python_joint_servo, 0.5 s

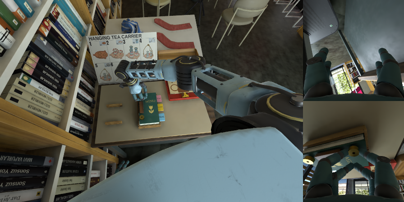R joints 62 14 -90 53 67 -88 80, 493 -170 878, -21 -28 -94, 80 -60 0, 20, tips 18 -17 131, 19 19 131, -19 7 127, -19 -5 127. L joints -21 -1 4 52 -103 48 -86, 184 86 649, 24 -71 -66, 88 -12 46, 112, tips 19 66 131, 19 -66 131, -19 -66 131, -19 66 131. Torso joints 847. Base. Head -27 60. Camera 112 -30 1530, 44 -23 -87, -46 -89 0
right.servo_j([1.078, 0.249, -1.565, 0.918, 1.178, -1.538, 1.390])
right.gripper.move(0.020)
right.move_thumb(0.018, -0.017, 0.131)
right.move_index(0.019, 0.019, 0.131)
right.move_middle(-0.019, 0.007, 0.127)
right.move_ring(-0.019, -0.005, 0.127)
left.servo_j([-0.372, -0.019, 0.064, 0.913, -1.796, 0.845, -1.498])
left.gripper.move(0.112)
left.move_thumb(0.019, 0.066, 0.131)
left.move_index(0.019, -0.066, 0.131)
left.move_middle(-0.019, -0.066, 0.131)
left.move_ring(-0.019, 0.066, 0.131)
torso.move(0.847)
base.move(0.000, 0.000, 0.000)
head.move(-0.475, 1.051)

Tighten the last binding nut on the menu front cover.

right.servo_j([0.985, 0.315, -1.302, 0.839, 1.353, -1.498, 2.338])
right.gripper.move(0.005)
right.move_thumb(0.018, -0.005, 0.126)
right.move_index(0.018, -0.002, 0.123)
right.move_middle(-0.019, 0.000, 0.123)
right.move_ring(-0.019, 0.002, 0.124)
left.servo_j([-0.370, -0.019, 0.064, 0.908, -1.794, 0.845, -1.502])
head.move(-0.474, 1.049)
